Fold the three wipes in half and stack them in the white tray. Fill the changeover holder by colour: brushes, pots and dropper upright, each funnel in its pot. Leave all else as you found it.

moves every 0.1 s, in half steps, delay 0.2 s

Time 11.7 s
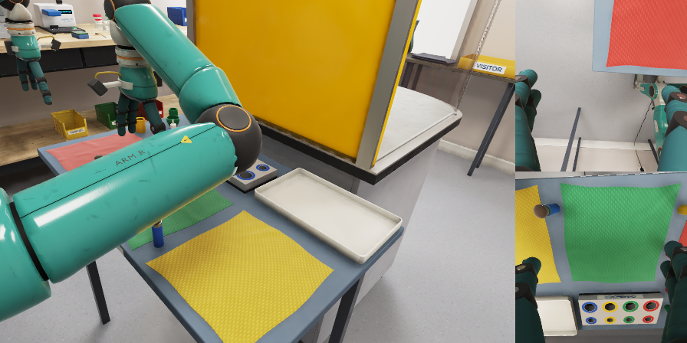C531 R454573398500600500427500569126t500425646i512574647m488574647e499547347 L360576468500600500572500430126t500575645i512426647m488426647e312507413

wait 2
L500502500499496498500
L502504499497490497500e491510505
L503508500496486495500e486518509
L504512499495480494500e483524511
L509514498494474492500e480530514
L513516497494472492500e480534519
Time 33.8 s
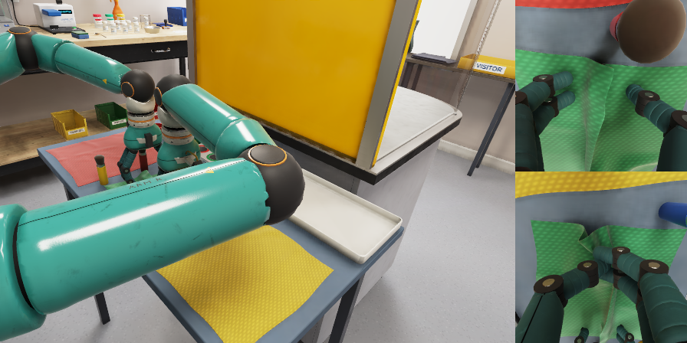C531 R471606394500600500427500432000t500502641i512500643m488501644e512553331 L442613429499600500579501561044t500528644i512465646m488469646e372545450

Lt500513504i500496502m500493502
hold
hold
Lt500510502i500490502m500491502
Lt500508501i500491501m500493501
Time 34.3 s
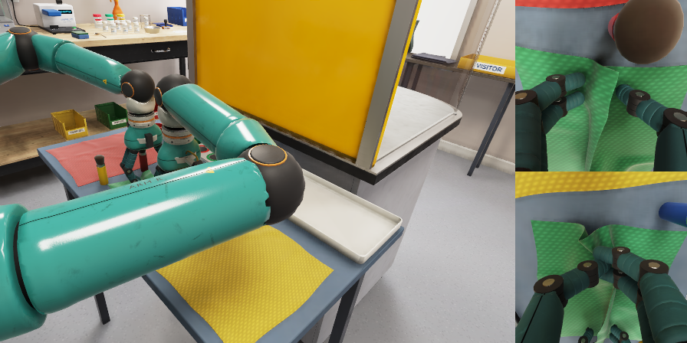C531 R472606394500600500427500432000t500502641i512500643m488501644e512553331 L442613429500600500579500561038t500528645i512473646m488471646e372545450

L500500500t500507501i500491501
Lt500506501i500492501
L500502500i500494501
Lt500498500i500496501m500499501
Li500497501
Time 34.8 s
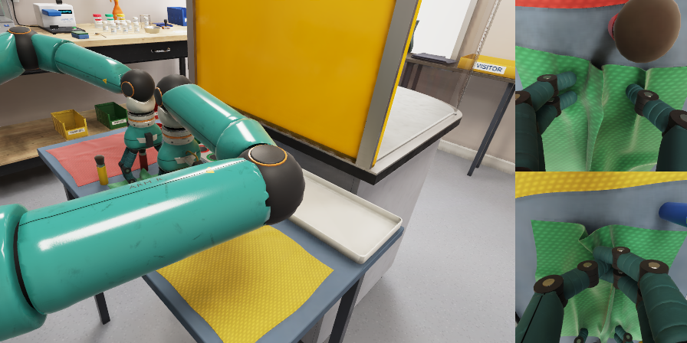C531 R472606394500600500427500432000t500502641i512500643m488501644e512553331 L442613429500600500579500561053t500536646i512466647m488466647e372545450

Lm500501500
Li500498501
Li500499501
Lt500494500i500504500m500505500
Li500505500
Lt500494500i500506500m500505500
Lt500494500m500506500
Lt500494500i500506500m500506500
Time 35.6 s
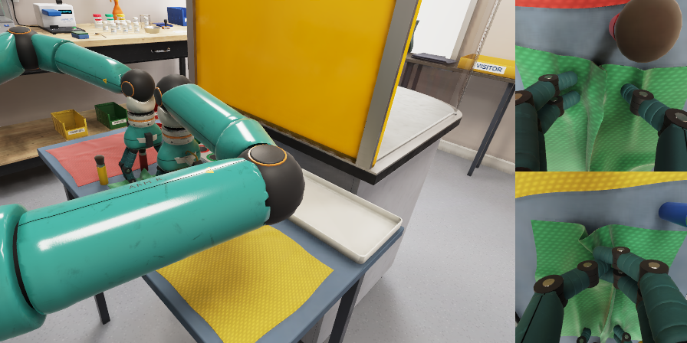C531 R471606394500600500427500432000t500502641i512500643m488501644e512553331 L442613429499600500579501561043t500529646i512468647m488470647e372545450

Lt500494500m500506500
Lt500494499i500502499m500506499
Lt500494499m500506499
Lt500494500m500505500
Li500501500m500504500
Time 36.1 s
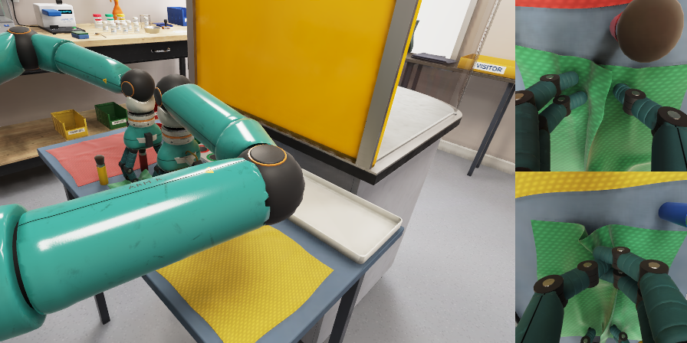C531 R472606394500600500427500432000t500502641i512500643m488501644e512553331 L442613429499600500579501561029t500520645i512468647m488479646e372545450

Lt500495500m500504500
Lt500494500m500505500
Lm500505500
Lt500494500m500505500
Lt500494500m500505500
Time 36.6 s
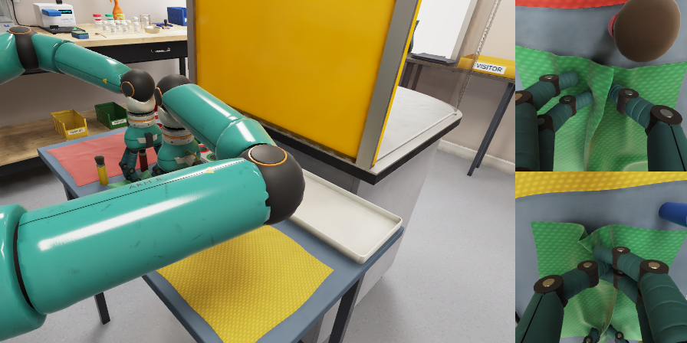C531 R472606394500600500427500432000t500502641i512500643m488501644e512553331 L442613429500600500579500561019t500513646i512468647m488485647e372545450

Lt500493499m500505500
Lt500493499m500505500
Lt500493499m500505500
Lt500493500m500506500
Lt500499499i500499500m500507499
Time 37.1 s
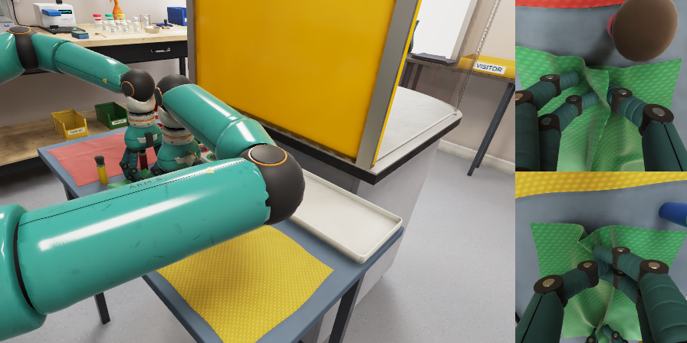C531 R472606394500600500427500432000t500502641i512500643m488501644e512553331 L443613429500600500579500561011t500508647i512469647m488490647e372545450

Lt500496498i500502500m500504499
Lt500491496i500505499m500507497
Lt500489495i500508498m500508496
hold
hold
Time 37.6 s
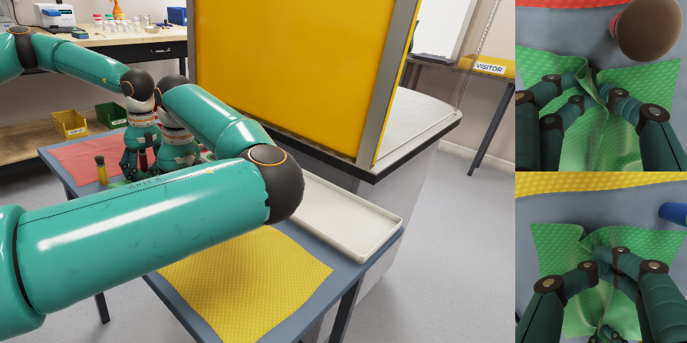C531 R471606394500600500427500432000t500502641i512500643m488501644e512553331 L442613429500600500579500561004t500504645i512473646m488492647e372545450

Lm500509497
hold
Lt500493497
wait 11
L500506500
hold
hold
hold
hold
L500498500
R501498502 L502490499
L503484497
R502496499 L503482497t500493497
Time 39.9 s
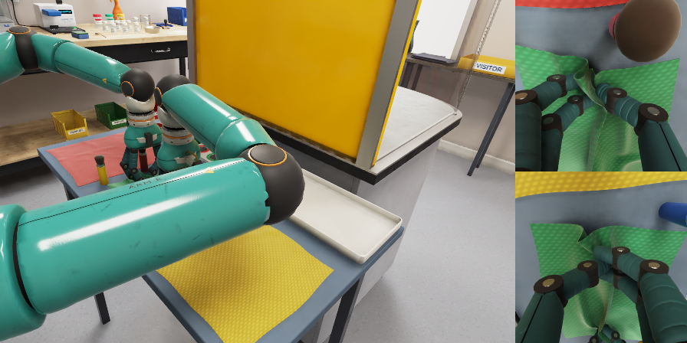C531 R471606394500600500427500432000t500502641i512500643m488501644e512553331 L442613429500600500579500561001t500503645i512477645m488491647e372545450

R502496499 L503482497
R503494500 L503480497
R503494500 L502480499
R503494500 L502480499
R503492500 L502480499500498500500
